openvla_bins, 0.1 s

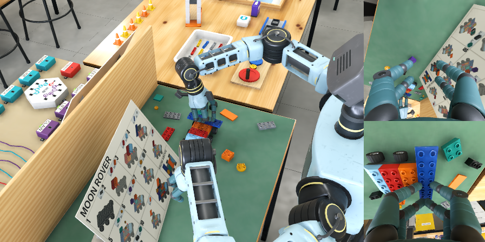R 95 -11 1419, 35 70 62, 40 -71 58, 13, tips 18 -12 129, 19 18 131, -19 5 127, -19 -5 127. L 22 184 1061, -4 51 86, -97 19 -16, 43, tips 19 30 131, 19 -29 131, -19 -30 131, -19 30 131. Base. Camera 1973, -3 -71 -71

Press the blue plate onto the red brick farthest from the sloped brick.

127 126 127 126 127 129 0 128 128 128 128 128 128 128 128 128 128 128 128 128 128 128 128 128 128 99 128 128 128 128 128 128 128 128 128 128 128 128 128 128 128
